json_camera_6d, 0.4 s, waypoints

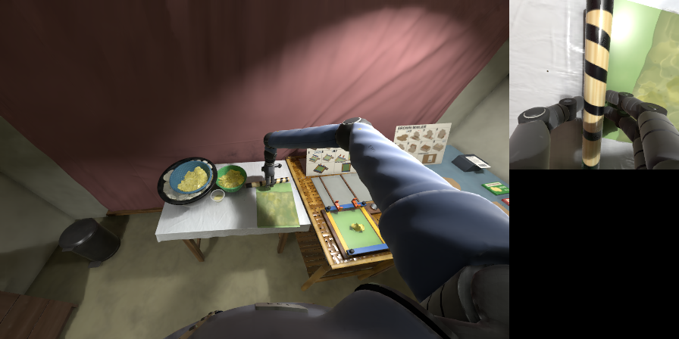R 93 87 1195, 0 69 72, 18 71 -68, 31, tips 0 -27 176, 15 26 178, -15 26 178. Base. Camera 934, 0 -70 -72
{"arm": {"position": [0.093, 0.087, 1.195], "rotation": [0.983, -0.131, 0.126, 0.182, 0.709, -0.681], "gripper": 0.031, "thumb": [0.000, -0.027, 0.176], "index": [0.015, 0.026, 0.178], "middle": [-0.015, 0.026, 0.178]}, "base": [0.000, 0.000, 0.000]}

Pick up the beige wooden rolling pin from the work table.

{"arm": {"position": [0.107, 0.075, 1.162], "rotation": [0.983, -0.131, 0.126, 0.181, 0.710, -0.681], "gripper": 0.016, "thumb": [0.000, -0.012, 0.171], "index": [0.015, 0.014, 0.174], "middle": [-0.015, 0.013, 0.174]}, "base": [0.000, 0.000, 0.000]}
